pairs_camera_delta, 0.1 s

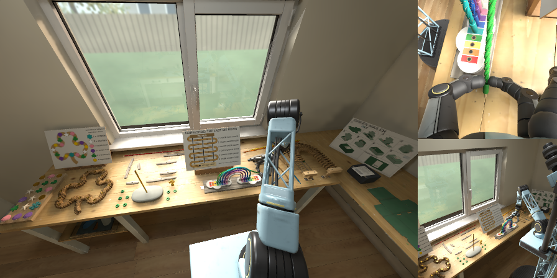R 382 258 1055, -48 80 36, -27 -53 80, 5, tips 0 -17 159, 30 125 157, 0 11 162, -30 129 153. Base. Camera 905, 0 -76 -65

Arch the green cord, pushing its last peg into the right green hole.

position x=+0 y=+2 z=+1 rotation rx=-1.2 ry=+0.1 rz=+0.1 grip=-5 thumb thumb_x=+0 thumb_y=+13 thumb_z=-8 index index_x=+0 index_y=-5 index_z=+5 middle middle_x=+0 middle_y=-20 middle_z=-13 ring ring_x=+0 ring_y=-7 ring_z=+7 | base forward=+0 left=+0 turn_left=+0.0
